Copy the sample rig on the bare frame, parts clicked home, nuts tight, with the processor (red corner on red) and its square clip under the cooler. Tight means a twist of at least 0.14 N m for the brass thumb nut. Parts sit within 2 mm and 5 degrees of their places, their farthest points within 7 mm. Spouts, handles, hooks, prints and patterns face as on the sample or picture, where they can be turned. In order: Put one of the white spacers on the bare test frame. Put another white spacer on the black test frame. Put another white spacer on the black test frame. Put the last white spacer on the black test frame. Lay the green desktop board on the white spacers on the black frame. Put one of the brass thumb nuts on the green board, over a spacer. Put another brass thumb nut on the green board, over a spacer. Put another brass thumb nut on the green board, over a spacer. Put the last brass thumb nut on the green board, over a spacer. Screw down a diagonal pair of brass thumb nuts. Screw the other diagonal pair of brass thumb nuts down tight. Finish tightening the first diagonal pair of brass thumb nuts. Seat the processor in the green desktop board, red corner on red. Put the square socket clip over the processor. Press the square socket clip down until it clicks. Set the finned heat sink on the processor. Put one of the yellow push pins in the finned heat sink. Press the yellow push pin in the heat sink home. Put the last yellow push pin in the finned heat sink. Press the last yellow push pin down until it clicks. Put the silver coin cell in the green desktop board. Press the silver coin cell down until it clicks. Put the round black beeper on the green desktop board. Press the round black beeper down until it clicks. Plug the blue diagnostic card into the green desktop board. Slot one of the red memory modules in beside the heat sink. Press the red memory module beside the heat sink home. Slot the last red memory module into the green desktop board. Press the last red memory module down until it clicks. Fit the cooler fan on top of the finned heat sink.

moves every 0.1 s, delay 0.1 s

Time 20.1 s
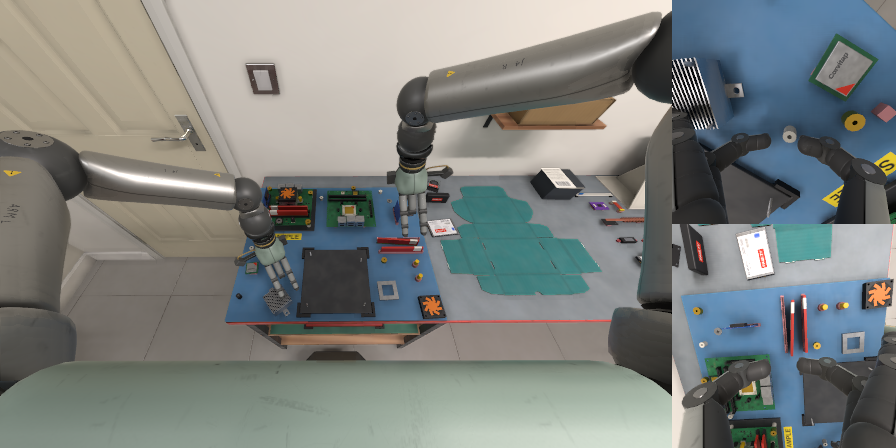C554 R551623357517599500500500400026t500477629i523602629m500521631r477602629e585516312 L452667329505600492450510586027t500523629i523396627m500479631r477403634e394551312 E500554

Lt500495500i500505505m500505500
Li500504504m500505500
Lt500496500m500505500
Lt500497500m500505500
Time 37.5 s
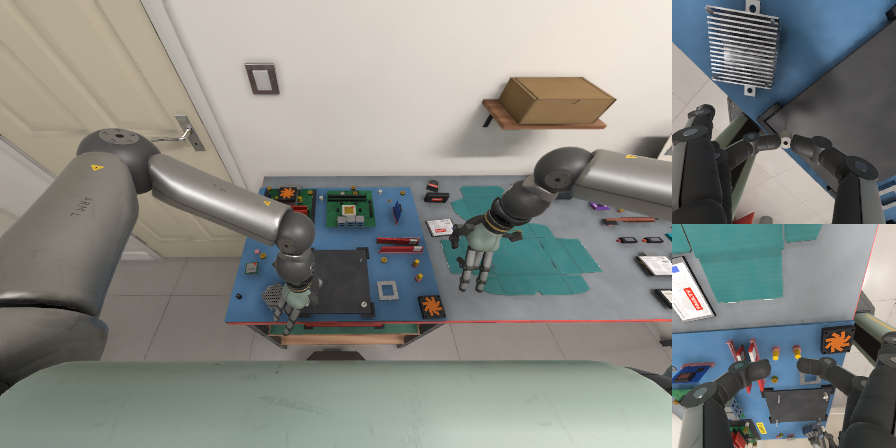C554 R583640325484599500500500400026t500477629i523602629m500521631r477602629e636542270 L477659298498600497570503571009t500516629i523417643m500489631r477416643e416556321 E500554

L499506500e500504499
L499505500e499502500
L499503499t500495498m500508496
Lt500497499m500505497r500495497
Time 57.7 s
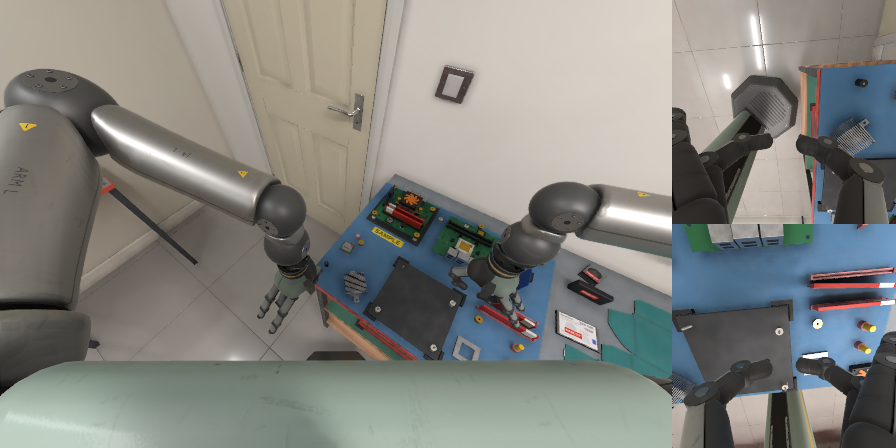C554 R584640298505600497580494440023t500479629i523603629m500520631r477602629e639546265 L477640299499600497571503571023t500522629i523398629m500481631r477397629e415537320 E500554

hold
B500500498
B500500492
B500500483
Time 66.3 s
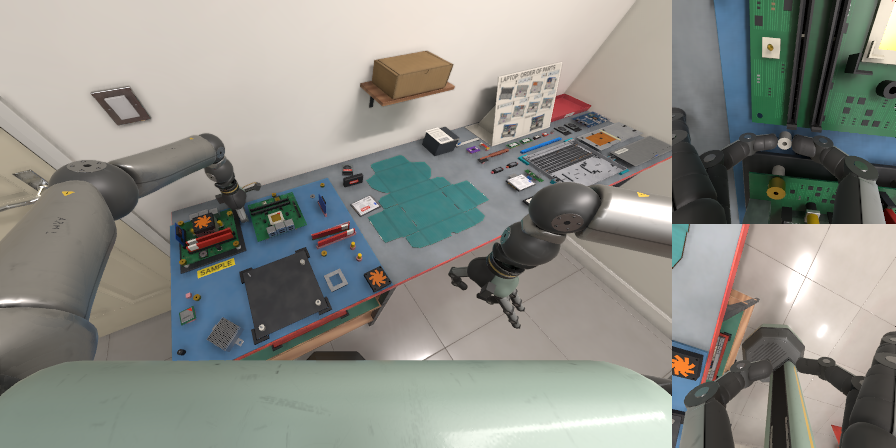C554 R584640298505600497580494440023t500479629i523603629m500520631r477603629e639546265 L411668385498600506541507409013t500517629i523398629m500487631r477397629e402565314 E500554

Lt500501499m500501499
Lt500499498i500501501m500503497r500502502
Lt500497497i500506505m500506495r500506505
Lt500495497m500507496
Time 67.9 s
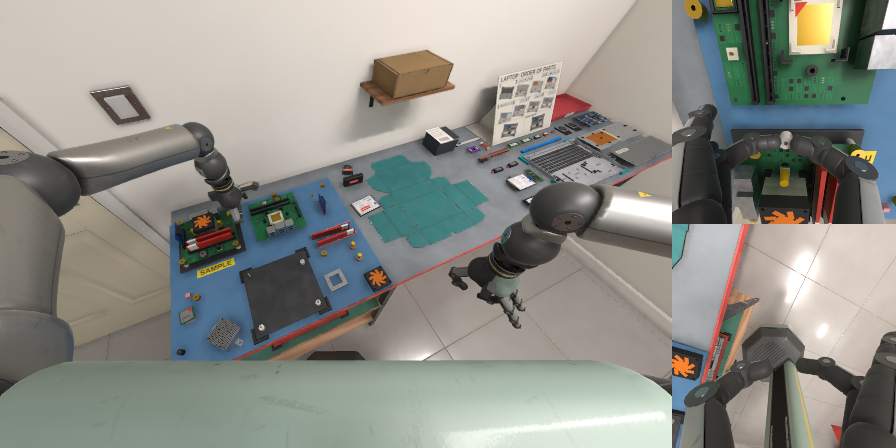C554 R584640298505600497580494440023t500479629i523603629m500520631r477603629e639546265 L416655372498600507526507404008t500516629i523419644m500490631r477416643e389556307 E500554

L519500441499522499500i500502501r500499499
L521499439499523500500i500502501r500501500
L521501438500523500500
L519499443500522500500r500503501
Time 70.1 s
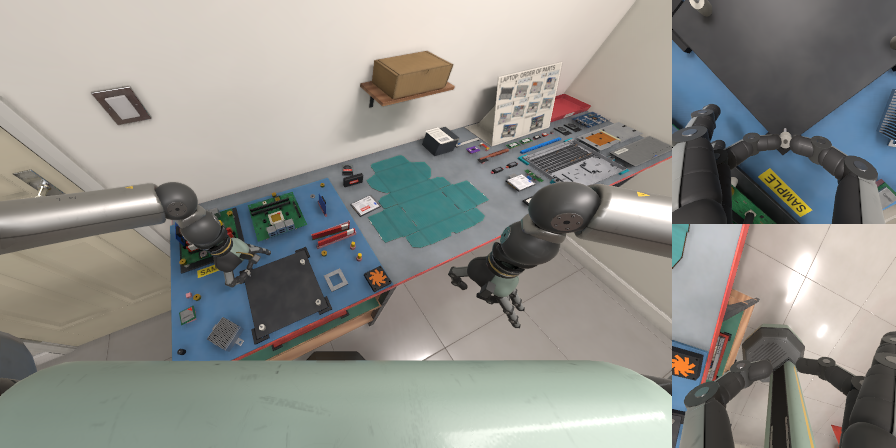C554 R584640298505600497580494440023t500479629i523603629m500520631r477603629e639546265 L432659323516599498465504407008t500515629i523422645m500490631r477422645e366557284 E500554

L500506499
hold
hold
hold
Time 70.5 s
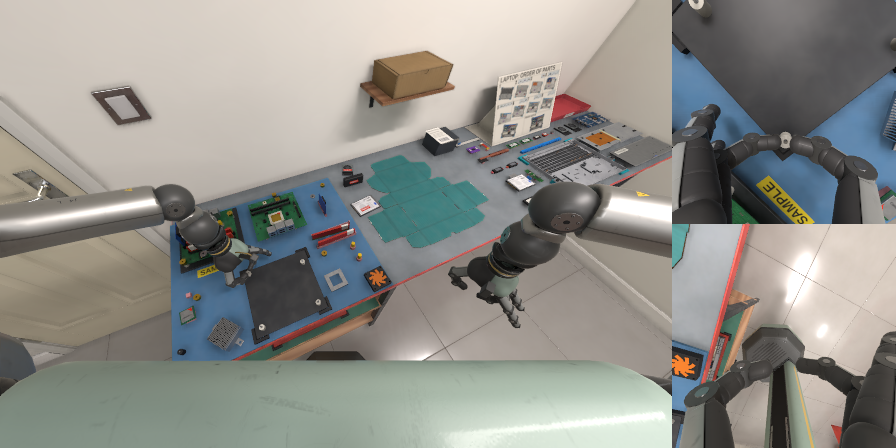C554 R584640298505600497580494440023t500479629i523603629m500520631r477603629e639546265 L432661322519598496465503407008t500515629i523422645m500490631r477422645e366558284 E500554

hold
hold
L500504499
L500508499
L500510499
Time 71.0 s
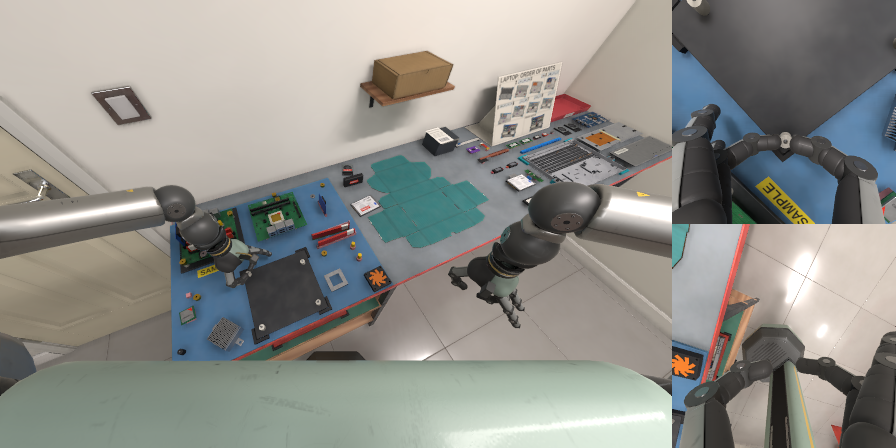C554 R584640298505600497580494440023t500479629i523603629m500520631r477603629e639546266 L432662323519598496465504407008t500515629i523422645m500490631r477422645e366558284 E500554

L501509498
hold
L500501499
hold
hold
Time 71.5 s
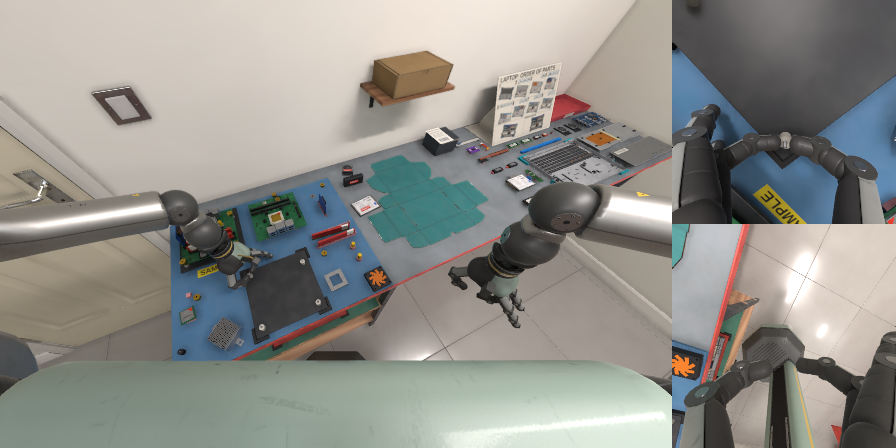C554 R584640298505600497580494440023t500479629i523603629m500520631r477603629e639546266 L432665323519598496465504407008t500515629i523422645m500489630r477422645e367560285 E500554

Lt500498499m500505498
Lt500500501m500501500
Lt500501500m500499500
hold
Lt500502500m500498500
L500500499t500502500m500498500
Lt500506500i500498499m500494500r500498499
Lt500506500i500487493m500492500r500487493
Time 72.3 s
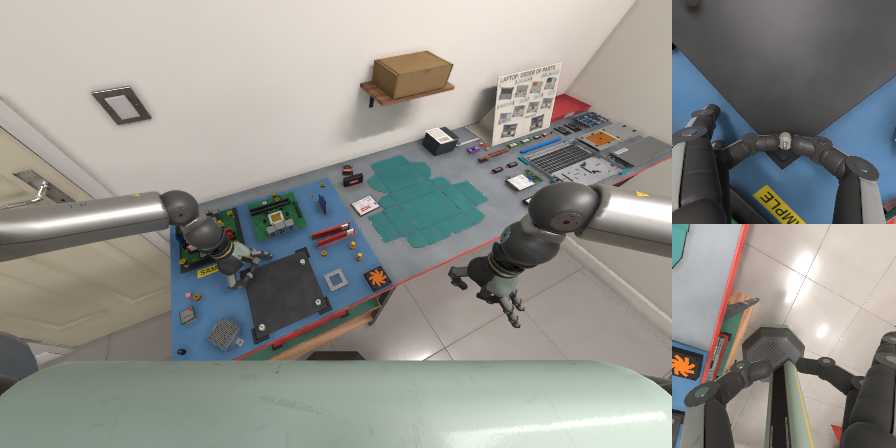C554 R584640298505600497580494440023t500479629i523603629m500520631r477603629e639546266 L432665322519598496465503407011t500517629i523422645m500488630r477422645e367560285 E500554

Lt500504500i500484490r500485491
Li500483489r500485491
Li500487491r500487491
Li500490493r500490492
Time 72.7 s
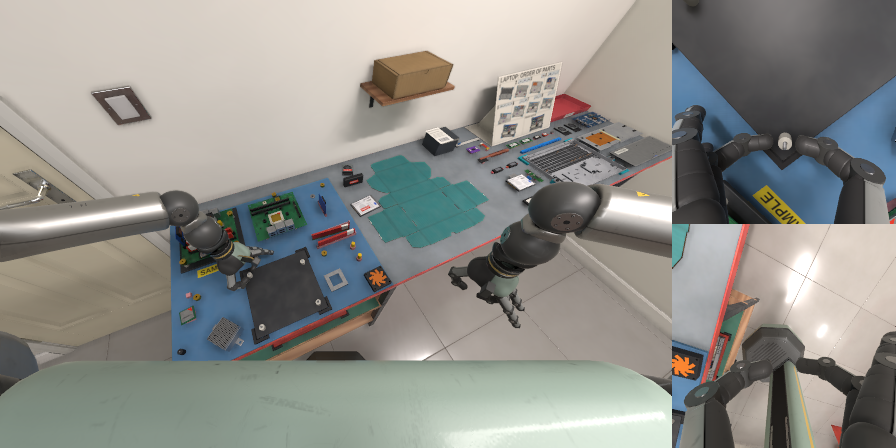C554 R584640298505600497580494440023t500479629i523603629m500520631r477603629e639546266 L432665322519598496465504407023t500521628i523408637m500481630r477409638e367560285 E500554

L500497499i500494495r500493494
L500493499
L500489499r500497498
L500485499i500497497r500496496
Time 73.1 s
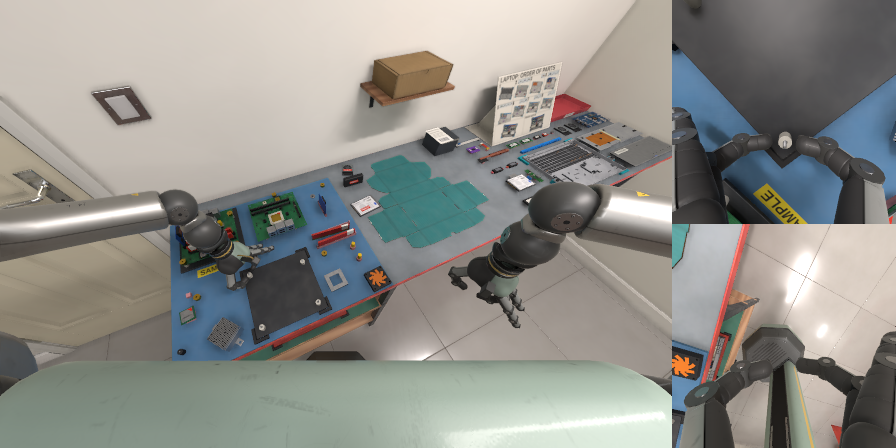C554 R584640298505600497580494440023t500479629i523603629m500520631r477603629e639546265 L432664322519598497465504407024t500522629i523400631m500480630r477401632e367559284 E500554

L500477499i500497498r500497497
L499465499r500498498
L499457500i500497497e495481494
L500455499e496480497
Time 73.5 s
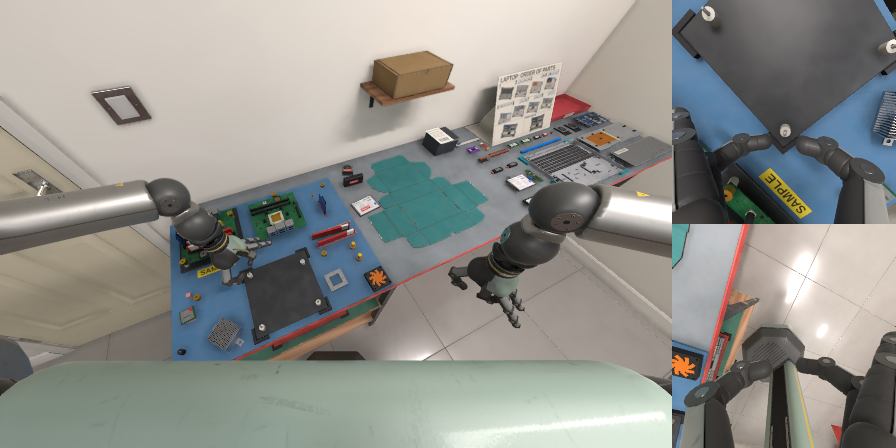C554 R584640298505600497580494440023t500479629i523603629m500520631r477603629e639546265 L432654322519598497465504407024t500522629i523399631m500480630r477397629e365556282 E500554

L501465499i500499499
L500483499
hold
hold
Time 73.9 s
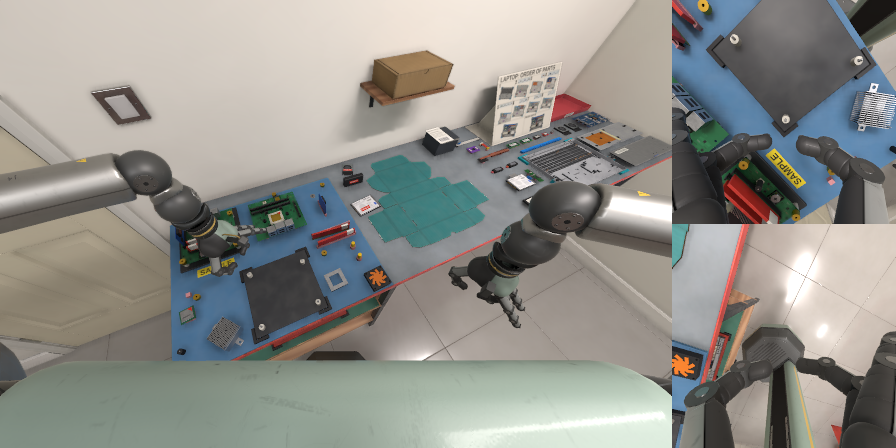C554 R584640298505600497580494440023t500479629i523603629m500520631r477603629e639546266 L432639323519598497465504407024t500522629i523397629m500480630r477397629e363549280 E500554

hold
hold
B500500501
B500500508
B500500523
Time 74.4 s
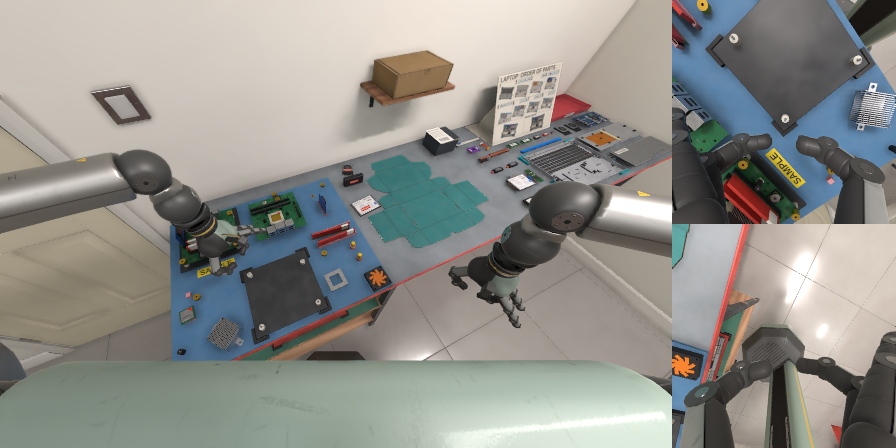C554 R584640298505600497580494440023t500479629i523603629m500520631r477603629e639546265 L432640322519598496465504407024t500522629i523397629m500480630r477397629e364549280 E500554

B500500540
L499500499 B500500552
B500500561
B500500569
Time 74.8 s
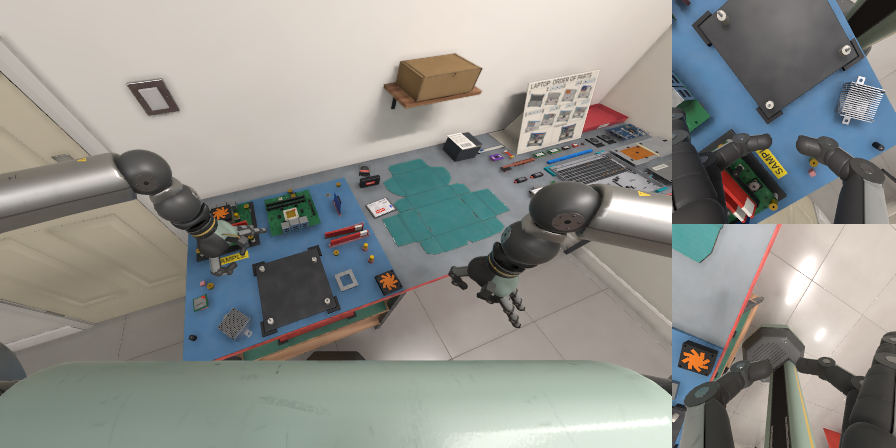C554 R584640298505600497580494440023t500479629i523603629m500520631r477603629e639546265 L432640322519598496465503407024t500522629i523397629m500480630r477397629e363549280 E500554

B500500569
B500500566
B500500558
B500500549
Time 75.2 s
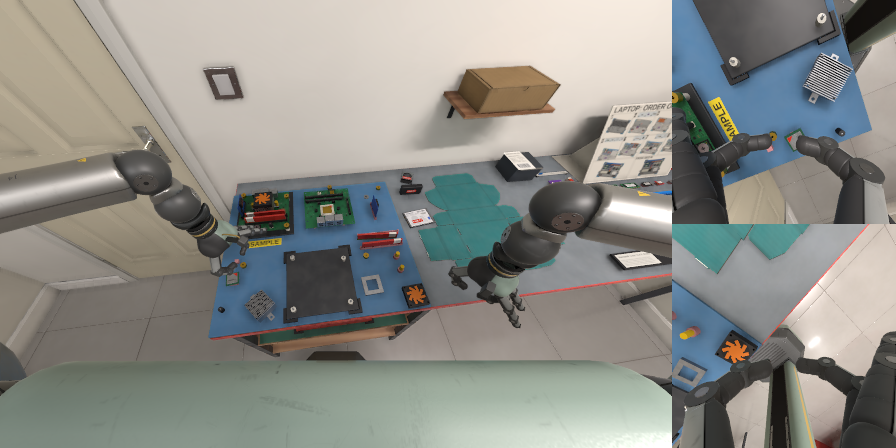C554 R584640298505600497580494440023t500479629i523603629m500520631r477603629e639546265 L432640322519598496465504407024t500522629i523397629m500480630r477397629e364549280 E500554

B500500533
B500500517
hold
hold
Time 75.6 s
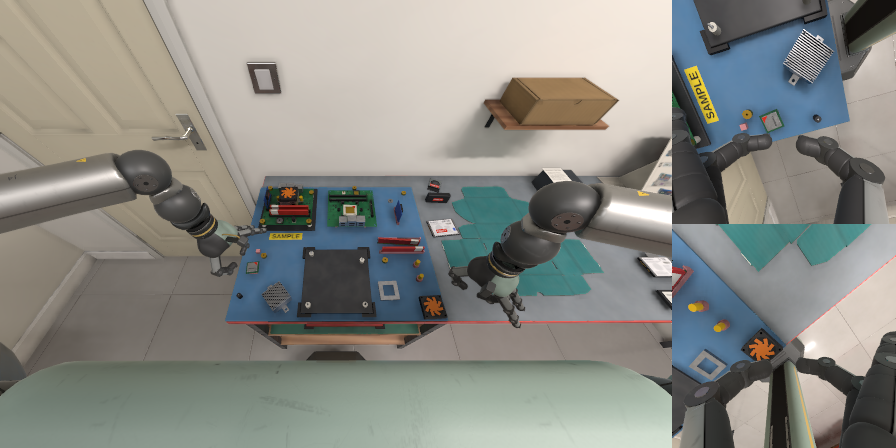C554 R584640298505600497580494440023t500479629i523603629m500520631r477603629e640546266 L433640322520598496465504407024t500522629i523397629m500480630r477397629e364549280 E500554

hold
hold
hold
Rt500499500
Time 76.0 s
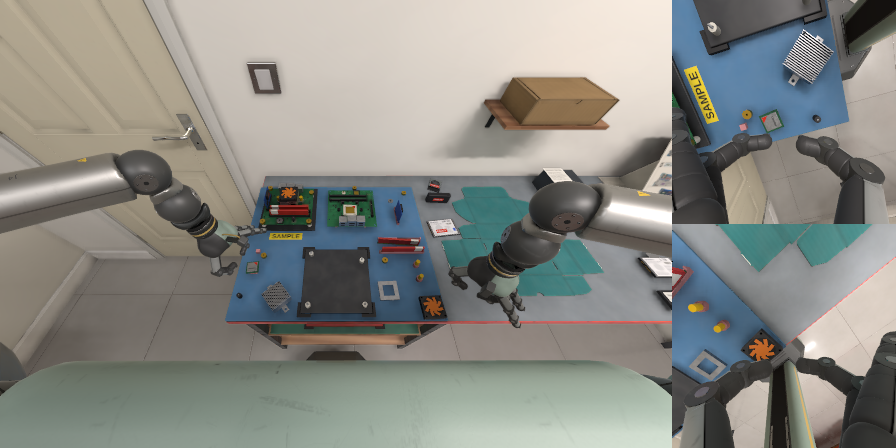C554 R584640298505600497580494440023t500479629i523603629m500520631r477603629e639546265 L432640322519598496465504407024t500522629i523397629m500480630r477397629e364549280 E500554

Rt500493508i500495504m500507507r500495504
Rt500476517i500487510m500525516r500486511
Rt500456517i500478514m500538516r500477515
Rt500455510i500477513m500542510r500476514
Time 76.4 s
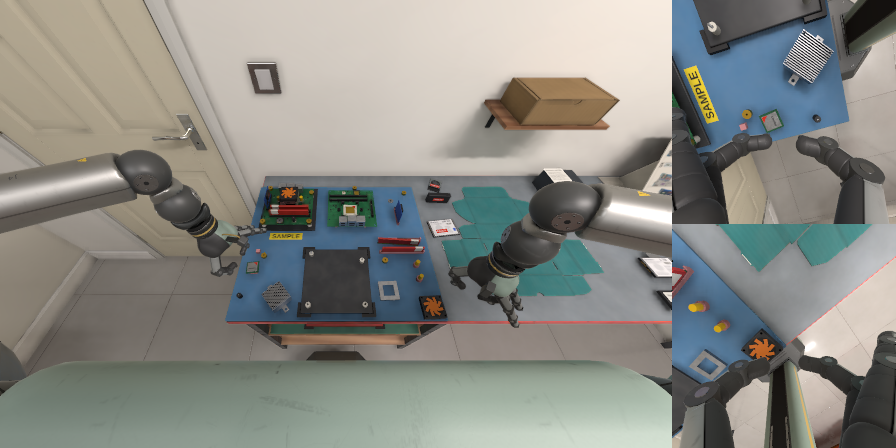C554 R584640298505600497580494440037t500472636i523598633m500527638r477598633e639546265 L432640322519598496465504407024t500522629i523397629m500480630r477397629e364549280 E500554

Ri500482509m500529502
Rt500481497
Rm500509498
hold
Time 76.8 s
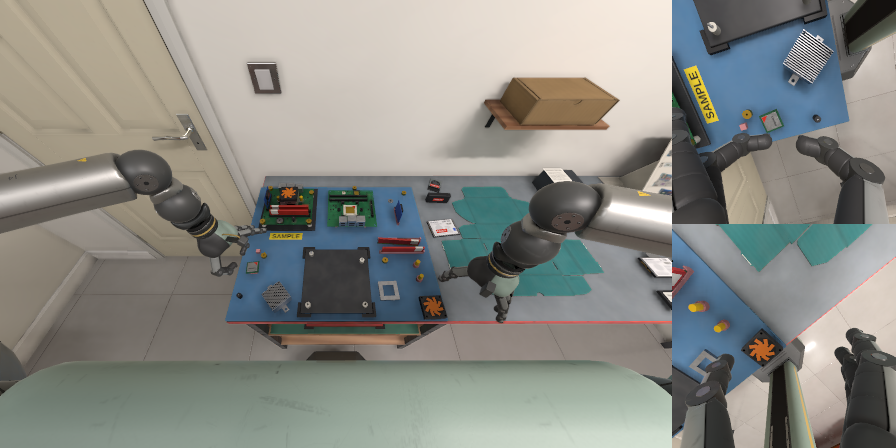C554 R584640298505600497580494440122t500429647i523575646m500568648r477576646e639546265 L432640322519598496465504407024t500522629i523397629m500480630r477397629e364549280 E500554

R499499500500501500500t500500499i500498500m500500499r500497500
R496500502500506500500t500505500i500494500m500493500r500494500
R492500507500512500500t500509500i500491500m500490500r500491500
R486501513499522500500t500511500i500490500m500489500r500490500e487491527
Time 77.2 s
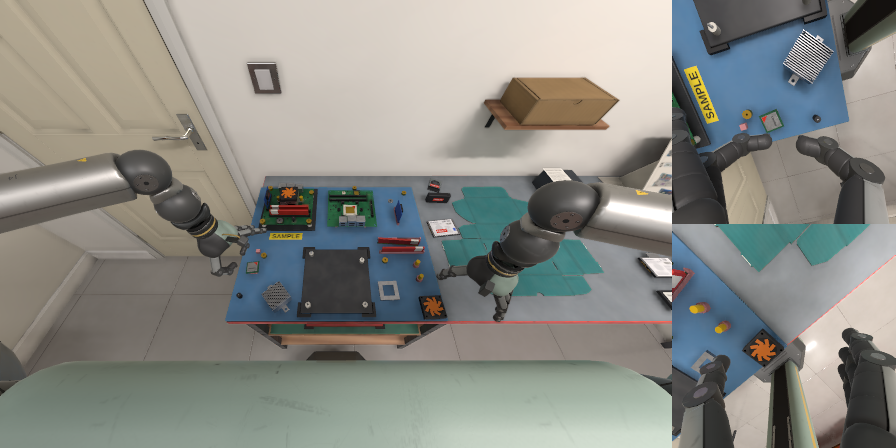C554 R584640299505600497578494437125t500427645i523572647m500570647r477572647e639546267 L432640322519598496465504407024t500522629i523397629m500480630r477397629e364549281 E500554

R481501519499532499500t500510500i500490500m500489500r500489500e482487536
R477501524499539499500t500508500i500490500m500489500r500489500e480490537
R475501524498542500500t500506500i500489500m500489500r500489500e480496533
R474501525498544500500t500505500i500489500m500489500r500489500e481500530
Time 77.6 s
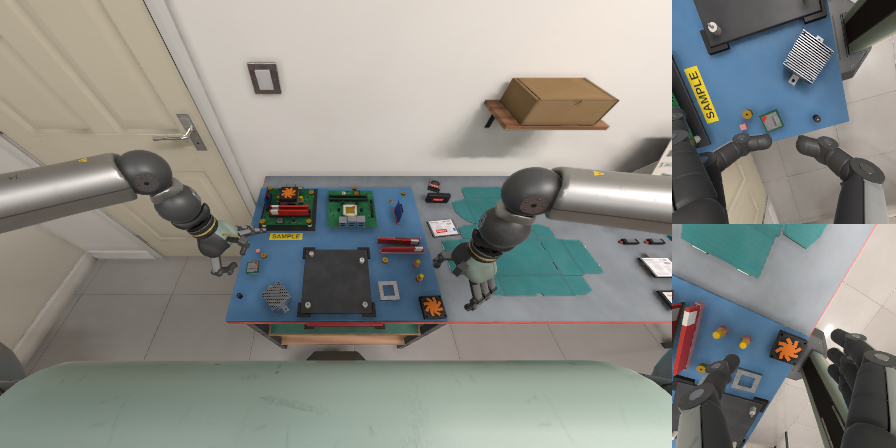C554 R576640307504600493544492410100t500439646i523559647m500556647r477559647e632542280 L432640322519598496465504407024t500522629i523397629m500480630r477397629e364549280 E500554

R474501525498545500500t500506500i500489500m500489500r500489500e482499527
R474501525499544501500t500507499i500489500m500489500r500489500
R474501526499544501500t500508499i500489500m500489500r500488500
R475502525499544501500t500509499i500488500m500488500r500488500
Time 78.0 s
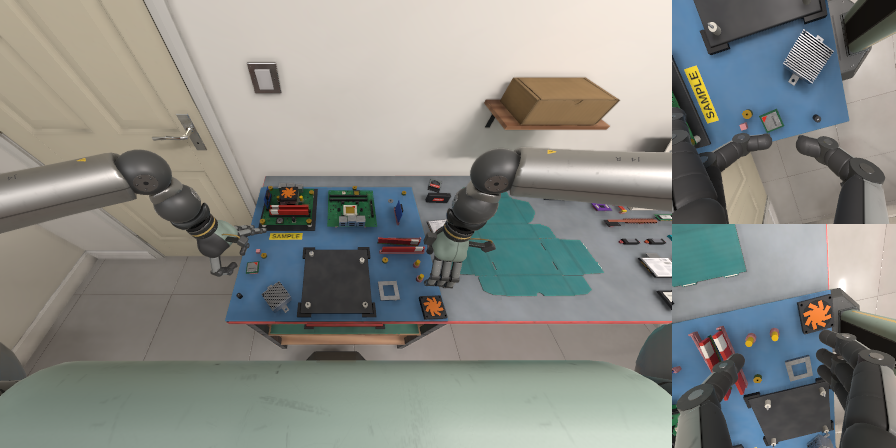C554 R565641318498599490480490403081t500445646i523546647m500544647r477546647e624542291 L432640322519598496465504407024t500522629i523397629m500480630r477397629e364549280 E500554

R475501525499543501500t500510500i500488500m500495500r500488500
R475501524499543502500t500510500i500495500m500495500r500495500e487505514
R475501525499544502500t500510500i500495500m500496500r500495500
R476501525499544502500t500510500
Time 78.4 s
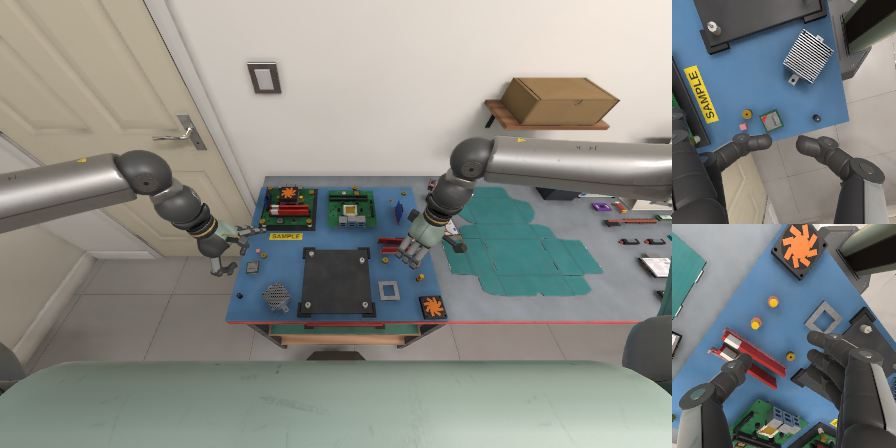C554 R554642329490599492425487435062t500455645i523534647m500535647r477533647e618545298 L432640322519598496465504407024t500522629i523397629m500480630r477397629e364549280 E500554

R475501524500544502500t500503500i500499500m500499500r500499500
R475501524500543501500t500503499i500496499m500497499r500497499
R474501524500544502500t500501500i500499500m500499500r500499500e482507515 Le501500501
R474501524500544502500t500505500i500499500
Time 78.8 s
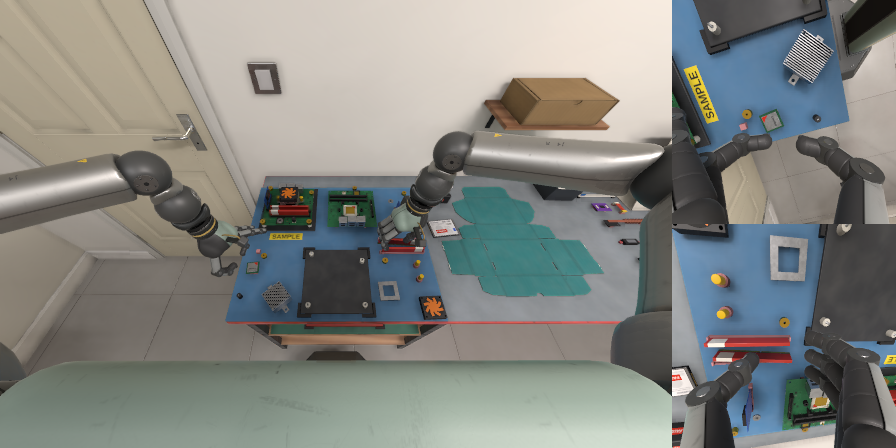C554 R543643341485599499401485495052t500462645i523532647m500531647r477531647e612549304 L432640322519598496465504407024t500522629i523397629m500480630r477397629e364549280 E500554

R474501525501545502500t500505500
R474502525501544501500t500502500i500499500m500499500r500499500
R475502524501544501500t500505499i500497499m500497499r500497499
R475501524502544501500t500502500i500501500m500501500r500501500e467507517
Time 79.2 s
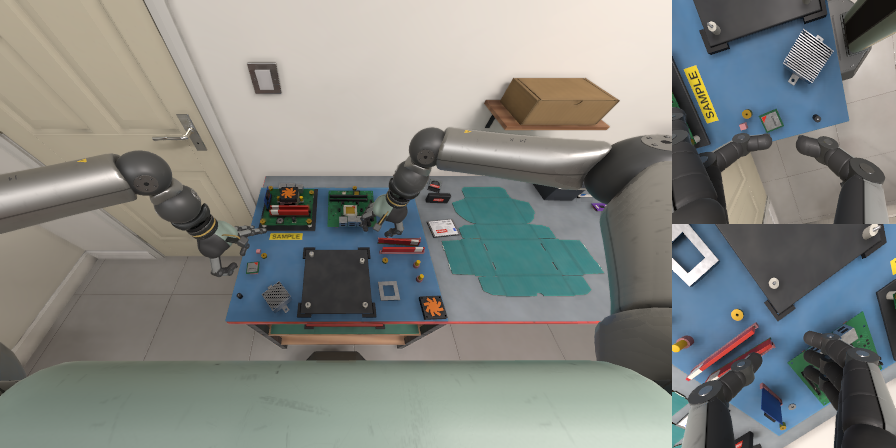C554 R532644353486599510419483556047t500466645i523531647m500531647r477530647e602553311 L432640322519598496465504407024t500522629i523397629m500480630r477397629e364549280 E500554

R474501524502544501500i500501500m500501500r500501500e463506517
R474501523502542501500e458505517
R475502522501540501500
R479502520501530500500
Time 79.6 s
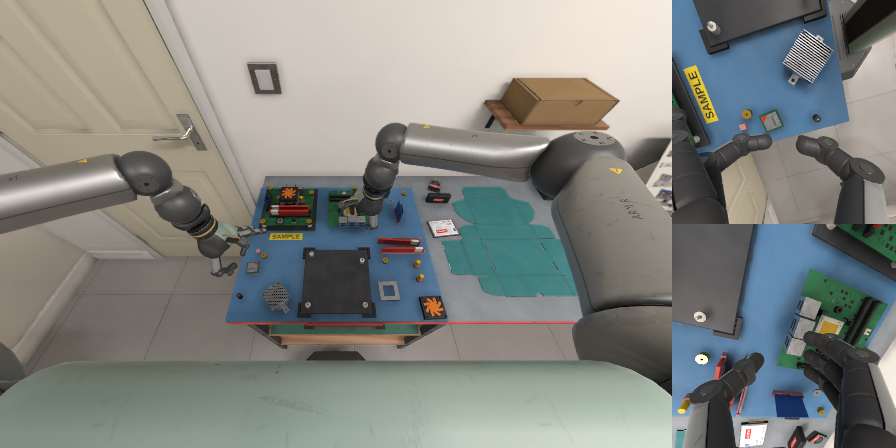C554 R521645364495598519469481593045t500468645i523531647m500530647r477530647e587555318 L432640322519598496465504407024t500522629i523397629m500480630r477397629e364549280 E500554

R484505515501521500500
R492507508501510500500
R498507503
hold
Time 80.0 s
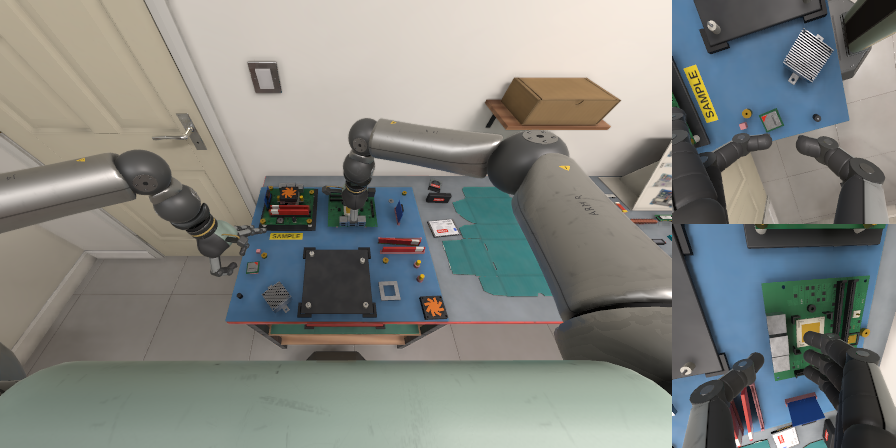C554 R514647371501598520501480598045t500468645i523531647m500531647r477530647e574558321 L433640322519598496465504407024t500522629i523397629m500480630r477397629e364549280 E500554

hold
hold
hold
hold
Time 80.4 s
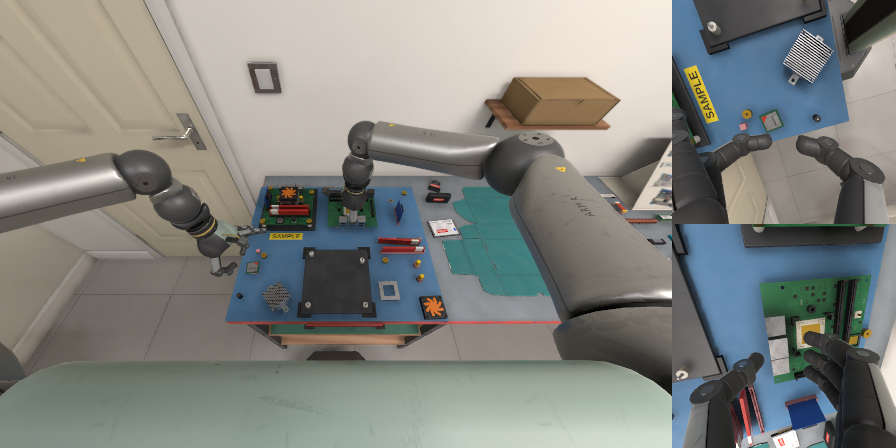C554 R514648371501598521501479598045t500468645i523531647m500531647r477530647e574558321 L433640322519598496464504407024t500522629i523397629m500480630r477397629e364549280 E500554

R501500499
hold
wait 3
R502499498
hold
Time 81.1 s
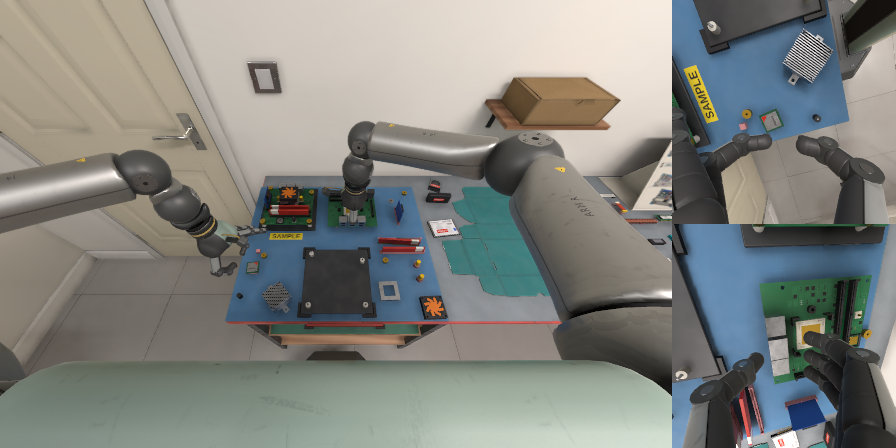C554 R514648371501598521501479598045t500468645i523531647m500531647r477530647e574559321 L433640322519598496465504407024t500522629i523397629m500480630r477397629e364549280 E500554

hold
hold
R503505499
R504512498500500501500
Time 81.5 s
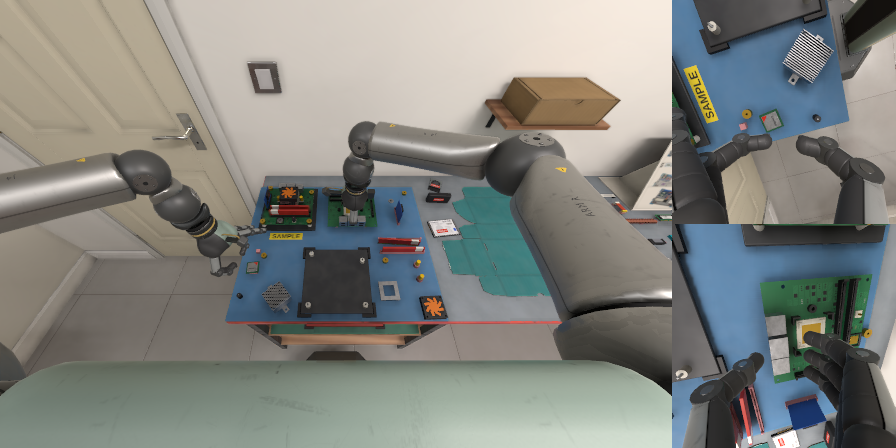C554 R514648371501598521501479598045t500468645i523531647m500531647r477530647e574559321 L433640322519598496465504407024t500522629i523397629m500480630r477397629e364549280 E500554

R504518498
R503519499
R502516499
R500511499
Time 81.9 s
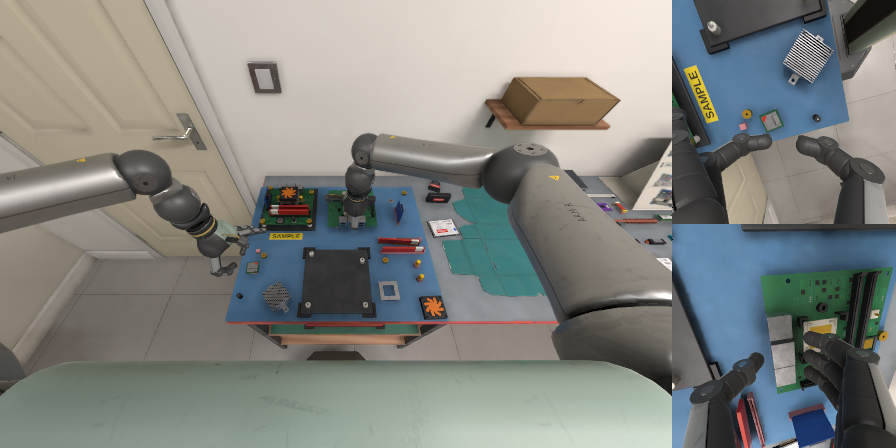C554 R515656371500598520501480598045t500468645i523531647m500531647r477530647e575563320 L433640322519598496465504407024t500522629i523397629m500480630r477397629e364549280 E500554

R500505498
hold
hold
Rt500502500i500498500m500498500r500498500
Rt500505500i500495500m500495500r500495500
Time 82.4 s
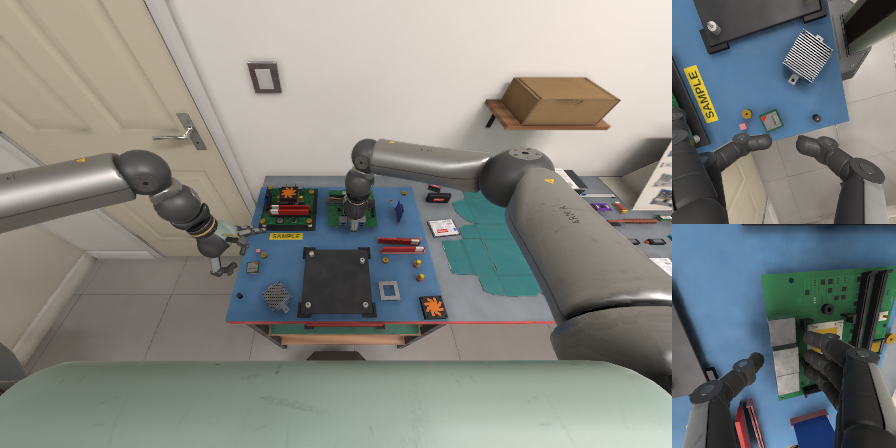C554 R515659371500598521501479598045t500468645i523531647m500531647r477530647e574565320 L433640322519598496465504407024t500522629i523397629m500480630r477397629e364549280 E500554

hold
Rt500505500i500495500m500495500r500495500
Rt500505500i500495500m500495500r500495500
Rt500505500i500495500m500495500r500495500
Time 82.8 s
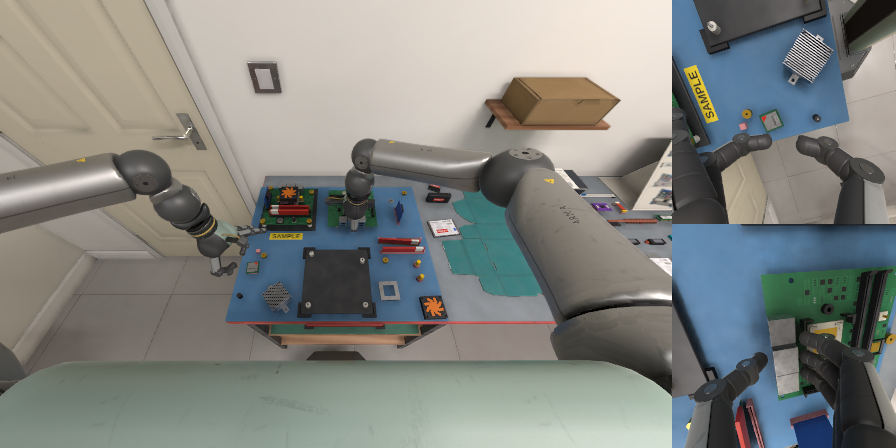C554 R515659371500598521501479598035t500472645i523526646m500525647r477525647e574565320 L433640322519598496465504407024t500522629i523397629m500480630r477397629e364549280 E500554

Rt500505500i500495500m500495500r500495500
Rt500505500i500495500m500495500r500495500
Rt500505500i500495500m500495500r500495500
Rt500499500i500495500m500495500r500495500
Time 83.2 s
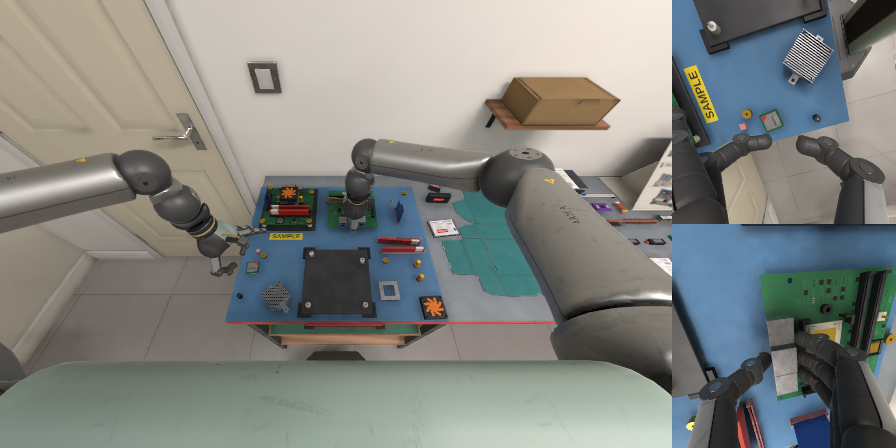C554 R515658371500598521501479598025t500477645i523520647m500520647r477520647e574565320 L433640322519598496465504407024t500522629i523397629m500480630r477397629e364549280 E500554

Rt500506498i500497499m500497499r500497499
Rt500519493i500492497m500491497r500491497
Rt500531485i500487494m500486494r500486494
Rt500533483i500485494m500484494r500484494
Rt500532483i500483493m500482493r500483493
R501495499
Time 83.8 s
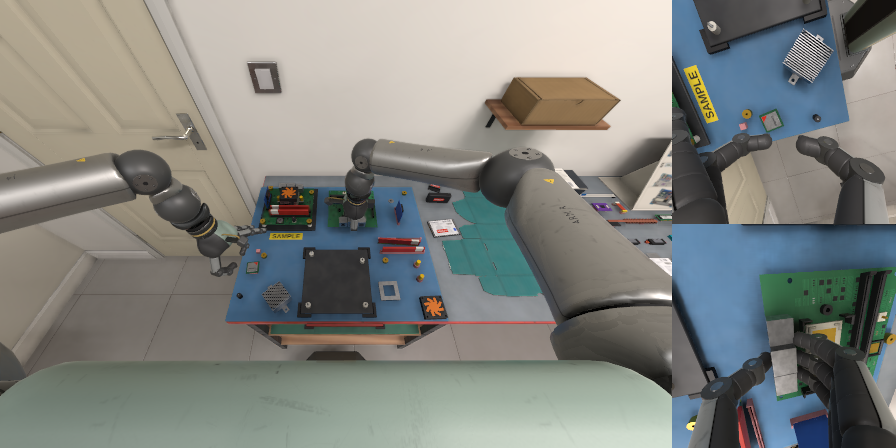C554 R515659371500598521501479598021t500479644i523518646m500518647r477518646e574565320 L433640322519598496465504407024t500522629i523397629m500480630r477397629e364549280 E500554

R501490499t500531484
R501485499
R501481499e502488501
R501479499
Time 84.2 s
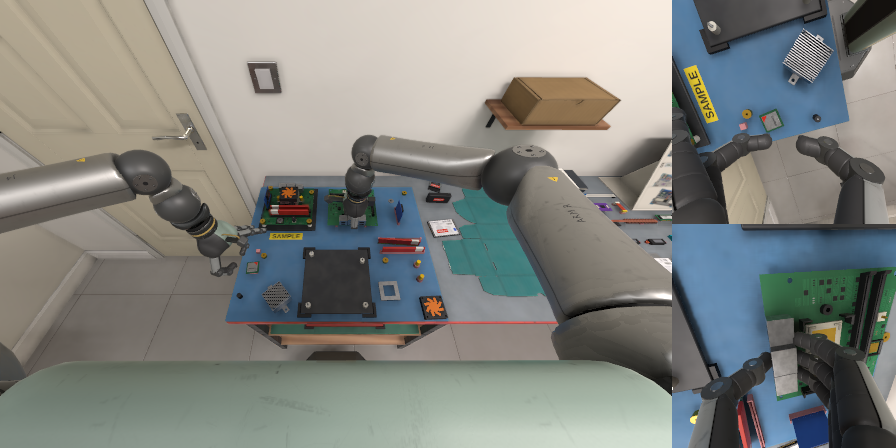C554 R515655371500598521501479598021t500480644i523518646m500518647r477518646e575563320 L433640322519598496465504407024t500522629i523397629m500480630r477397629e364549280 E500554

R501478500501500500500
R501484499
R501490499
R501495498
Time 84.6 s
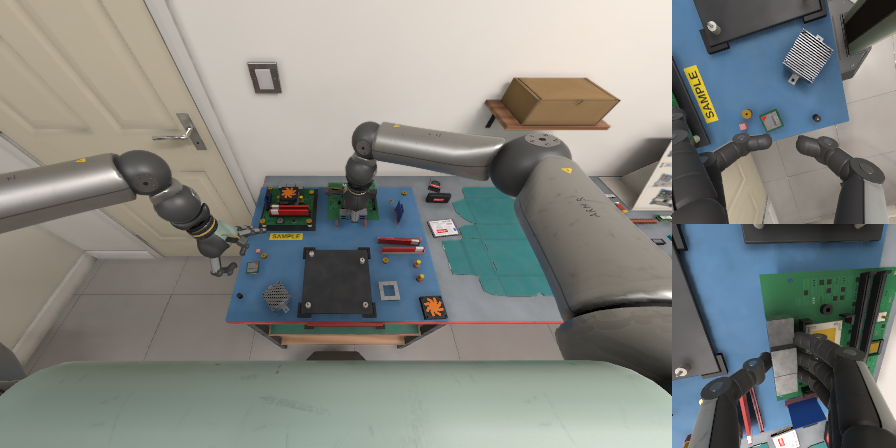C554 R515647371500598521501479598021t500480644i523518646m500518647r477518646e576558321 L433640322519598496465504407024t500522629i523397629m500480630r477397629e364549280 E500554

hold
hold
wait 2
R501493499
R501487499e499488501
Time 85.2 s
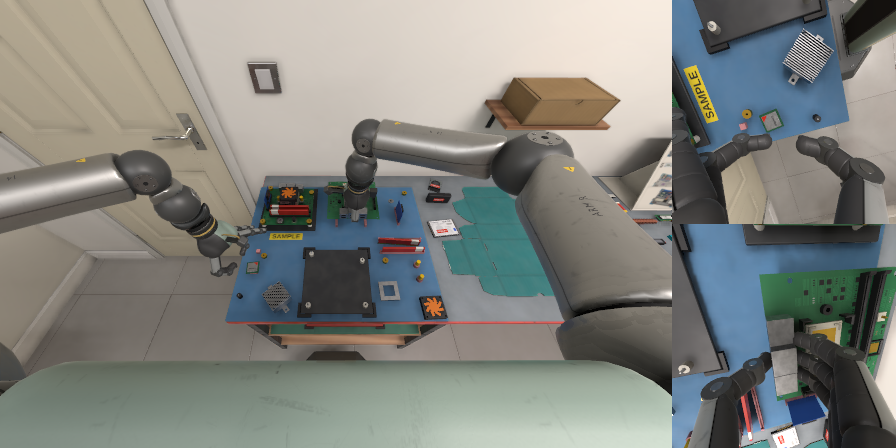C554 R515646371500598521501479598021t500480644i523518646m500518647r477518646e576558321 L433640322519598496465504407024t500522629i523397629m500480630r477397629e364549280 E500554

R500485497501496500500e501484501
R499487494500492500500e503486500
R499491492500485500500e506490499
R498494491500478500500e508492498
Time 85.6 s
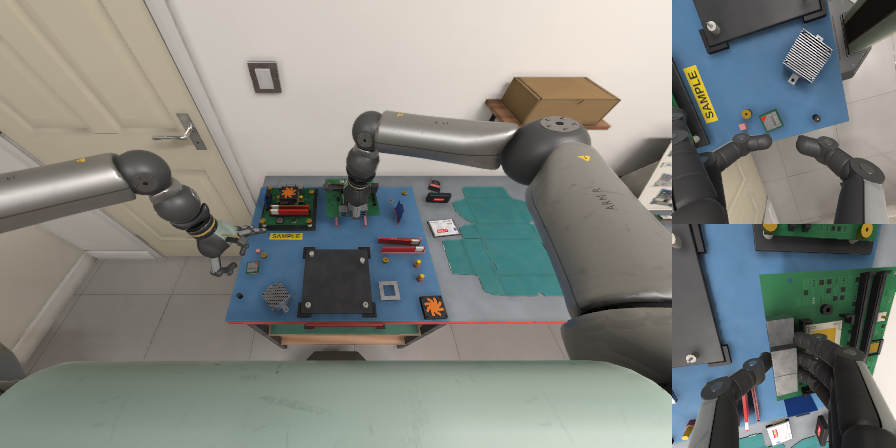C554 R515641369498598521493479598021t500480644i523518646m500518647r477518646e577552321 L433639322519598496465504407024t500522629i523397629m500480630r477397629e364549280 E500554

R498497490501474500500
R498499490501473500500
R498500490500473500500
R498499491500473501500
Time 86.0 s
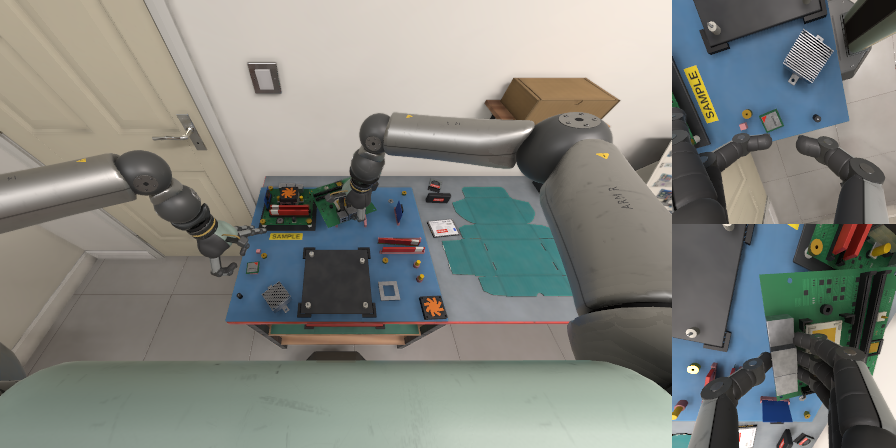C554 R513641366491598519456479587021t500480644i523518646m500518647r477518646e581550320 L433640322519598496465504407024t500522629i523397629m500480630r477397629e364549280 E500554

R497498490500472501500
R497498490501472500500
R498498490501473500500
R497499490500473500500
